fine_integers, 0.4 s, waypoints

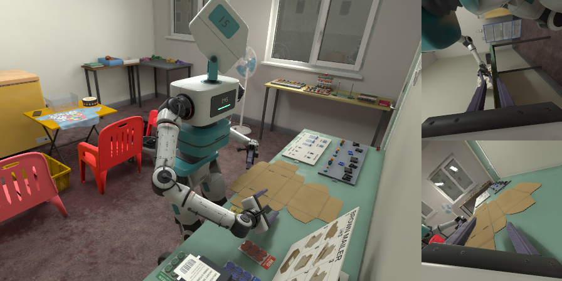R 480 -111 837, -1 97 -24, 69 -16 -71, 90. L 223 181 783, 39 -92 1, 0 -1 -100, 30. Base. Camera 764 -951 1520, -52 73 -44, 80 60 5
48012,-11066,83705,-17084,-6878,-5232,8954,22308,18057,78263,-4061,19906,-20042,3000,0,0,0

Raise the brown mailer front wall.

47964,-11000,83664,-17084,-6878,-5232,8954,25057,17936,78274,-4079,19951,-20028,3000,-16,-2,1
